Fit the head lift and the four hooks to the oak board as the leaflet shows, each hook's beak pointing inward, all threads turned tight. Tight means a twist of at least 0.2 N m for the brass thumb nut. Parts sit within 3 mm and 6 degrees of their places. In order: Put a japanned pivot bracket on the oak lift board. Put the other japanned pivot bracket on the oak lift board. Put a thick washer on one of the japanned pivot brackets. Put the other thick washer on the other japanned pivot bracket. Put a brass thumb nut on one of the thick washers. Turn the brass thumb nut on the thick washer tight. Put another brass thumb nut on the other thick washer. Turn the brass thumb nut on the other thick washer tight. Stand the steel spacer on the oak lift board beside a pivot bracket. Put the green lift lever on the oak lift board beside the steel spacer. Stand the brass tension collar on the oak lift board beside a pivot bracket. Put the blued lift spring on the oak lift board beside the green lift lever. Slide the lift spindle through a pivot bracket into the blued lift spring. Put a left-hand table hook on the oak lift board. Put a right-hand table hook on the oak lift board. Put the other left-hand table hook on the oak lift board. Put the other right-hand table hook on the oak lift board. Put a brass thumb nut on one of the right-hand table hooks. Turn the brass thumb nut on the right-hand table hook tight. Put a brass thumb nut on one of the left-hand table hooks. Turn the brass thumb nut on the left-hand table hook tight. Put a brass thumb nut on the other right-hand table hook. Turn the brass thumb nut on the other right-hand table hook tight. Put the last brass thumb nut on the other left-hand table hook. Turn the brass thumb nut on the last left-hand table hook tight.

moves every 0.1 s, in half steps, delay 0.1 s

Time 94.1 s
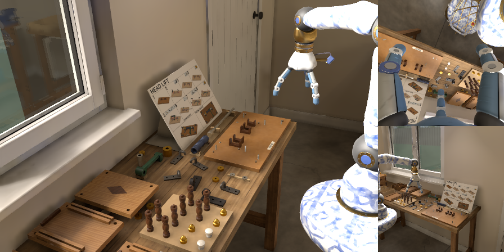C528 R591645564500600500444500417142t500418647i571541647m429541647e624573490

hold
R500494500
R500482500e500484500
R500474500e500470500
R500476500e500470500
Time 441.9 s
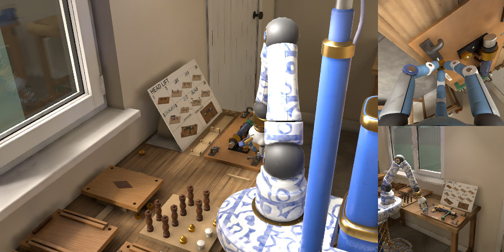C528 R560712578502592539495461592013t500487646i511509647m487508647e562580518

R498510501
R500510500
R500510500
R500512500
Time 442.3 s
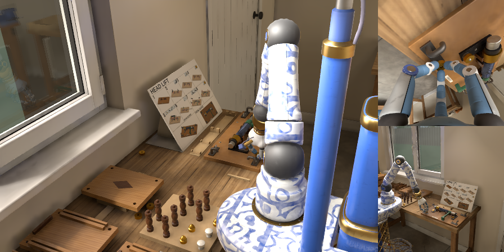C528 R560715578502592539494461592013t500486646i511509647m487508647e563582520

R500500500
hold
hold
hold
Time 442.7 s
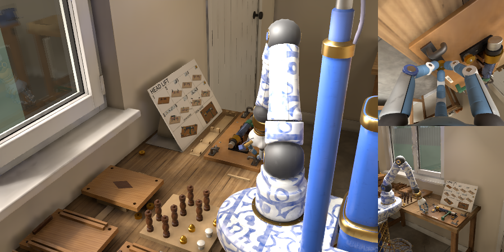C528 R560715577502592539495461592013t500486646i511509647m487508647e564582521

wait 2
Rt500511494
R500498503t500507496i489491492m512493492
Rt500498499i499497497m502499497
Rt500492501i508502500m494504500
R500498500t500491501i509504500m492505500
Rt500492501m492505501
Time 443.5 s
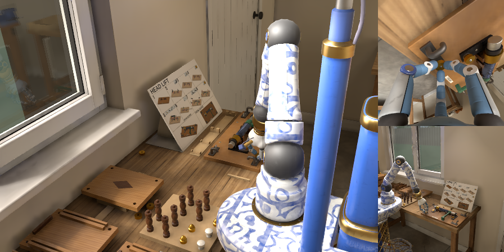C528 R560715578502592539495461592014t500484646i512508646m487507646e563582521

Rt500497500m496502500
hold
R500500500499496498500t500501500
R500500503487472490500
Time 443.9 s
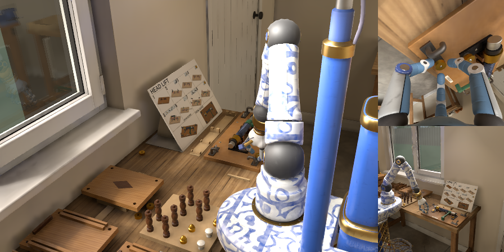C528 R560715578502592539495461592032t500476646i520512646m479512646e563582521

R501500507472444482500
R501498510466430481500
R502496509465428483500
R504498507464428488500
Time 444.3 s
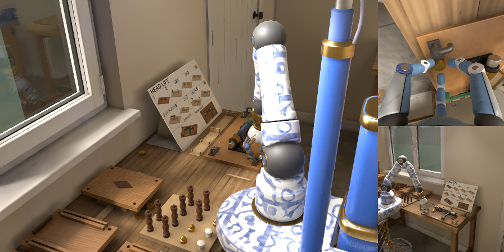C528 R560715579500597523458479588031t500476646i521512646m479512646e554583523

R502500509466430494500
R502500506479454497500
R501500502492484499500
hold
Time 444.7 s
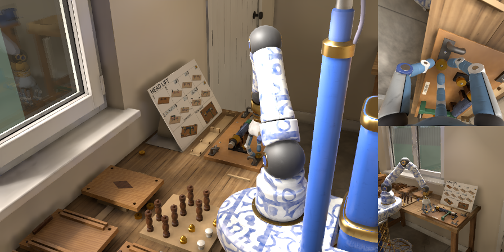C528 R561715579500600501421500561031t500477646i521512646m479512646e553588528

hold
R497508500i499500500m501500500
R497516500t500503499i496498499m504498499
R499512498t500502500i499499500m501499500
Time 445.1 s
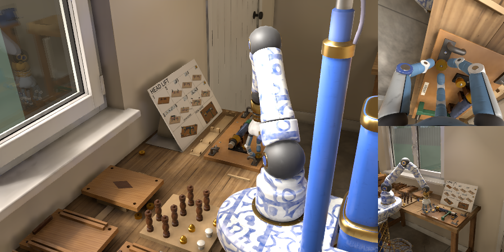C528 R560715579500600500421500561031t500477646i521512646m479512646e553589529

Rt500504500i497498500m503498500
Rt500504501i497498501m503498501
Rt500504500
Rt500502499i498499499m503499499
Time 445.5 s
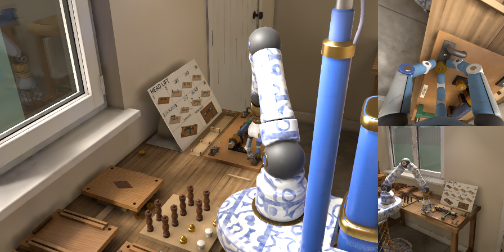C528 R560717579500600500421500561024t500480647i517510646m482510646e553589530

Rt500505497i493496496m507496496
Rt500509495i489493493m511494493
R498500501500508500500t500507496i491495495m508495495
R498498501500548500500i492496496
R500498500500592500500
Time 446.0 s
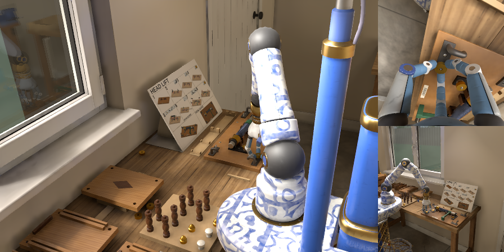C528 R560717579500600500422500563020t500481646i516508645m484509645e552590530

R500498500500612500500t500507497
R500498500500616500500t500509496i490496495m509494495
R500498500500616500500t500510496i488495494m511493494
R500498500501616502500
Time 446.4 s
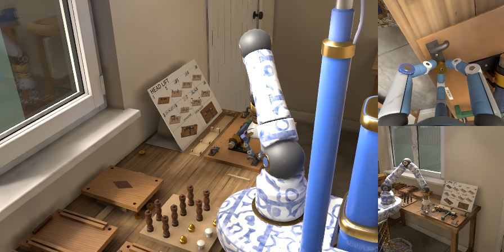C528 R560717579500600500490500599020t500482645i516508645m485509645e545591530

R497498500501616502500m511492494
R497498500500616500500i488495494
R497498500500616500500
R500500500500616500500
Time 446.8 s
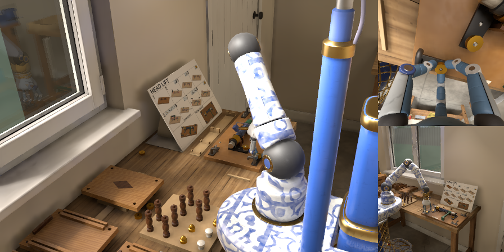C528 R560717579500600500571500570020t500482645i515509645m484509646e537593530

R499498498500616500500
R499498498500616500500t500506497i491495495m509494495e453524500
R499500498498616501500t500502499i497498498m503498498
R499500498498608501500t500499500i500501500m499500500
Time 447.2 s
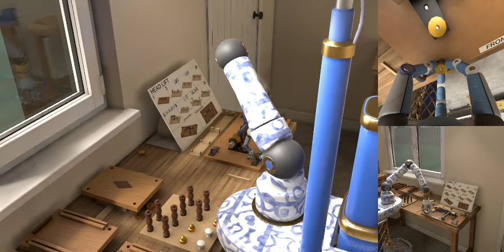C528 R560717579500600500599500489020t500483645i516509645m484510646e527598530

R499498498500566500500t500498500i500501500m498500500
Rt500498500i500501500m498500500
R500500500500504500500
hold
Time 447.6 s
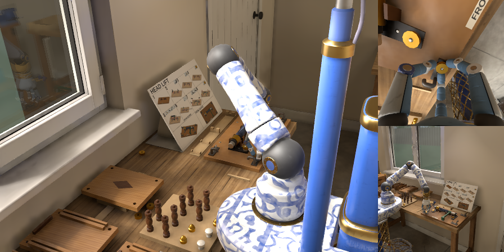C528 R560717579500600500581500441025t500481645i519510646m483511646e522601530

Ri498500499
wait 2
R500500497
Ri498501499
Ri497501499
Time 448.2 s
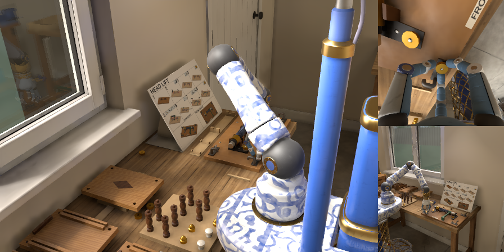C528 R560717579500600500581500441025t500480646i519510646m482511646e522601531

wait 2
R500496500500450500500i497500499
R503492500500400500500
R503494500502386499500i497499499
R501498502502384499500i498499499
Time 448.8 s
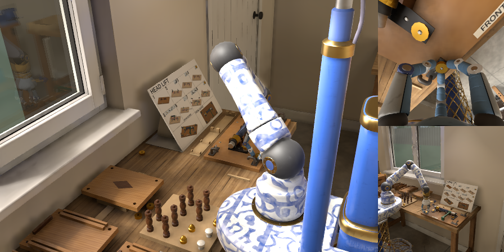C528 R560716579500600500597500475025t500480646i517511645m482511646e526598530

R498498501500384500500i500499500
R498498501500384500500
R500500500500384500500i501499500
R500500500500384500500
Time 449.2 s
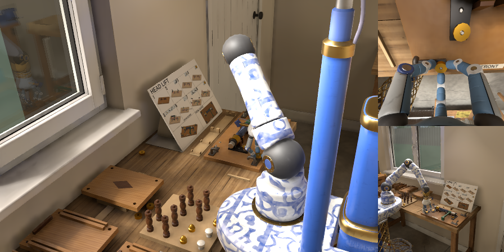C528 R560716579500600500581500559024t500480646i516511645m482511646e535593530

R500500500500384500500
R500502500500384500500
R500502500500384500500
R500502500500384500500t500500501i501500502m501499501
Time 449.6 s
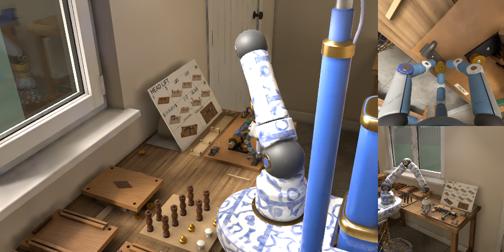C528 R560717579500600500505500600025t500480646i517510645m482511646e544591530

R502502499502386499500t500503501i499499502m503498501
R502500499502402499500t500498501
R500500500500482500500t500501499i498499499m502499499
R500500500498570501500t500506497i493496496m508496496
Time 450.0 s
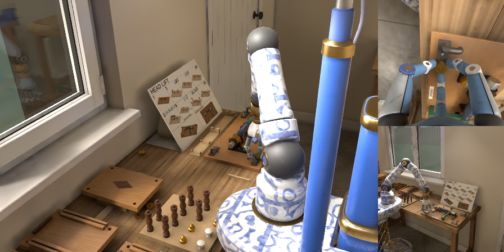C528 R560717579500600501429500570024t500480647i517510647m483510647e552589530

R497500500498610501500t500511495i487492492m513493492e454510502
R499500498500618500500t500511495m513491492
R500498500500618500500t500510496
R500498500500616500500
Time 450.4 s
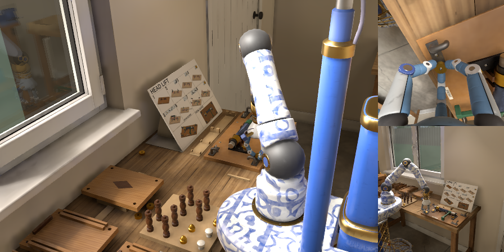C528 R560717579500600500479500598020t500481646i515509645m485510646e545591530

R498498501500616500500
R498498501500616500500
R500498500500616500500
R500498500500616500500
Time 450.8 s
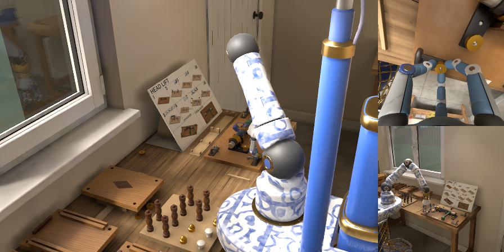C528 R561717579500600500571500570020t500482646i515509645m485510646e536594530

R500498500501616502500
R500498500501616502500t500507497i491495496m509493495
R500500500500616500500t500502499i497498499m503498499
R498498501499598498500t500499500i501500500m499500500
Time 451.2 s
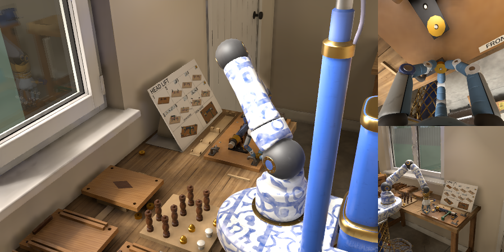C528 R561717579500600500599500489020t500482646i515509645m485510646e528598531

R500496500500516500500t500499500i501500500m499500500
R500494500500430500500t500498500i501501500m499500500
R500494500500392500500i501500499m500500499
R498498501502384499500e531480497
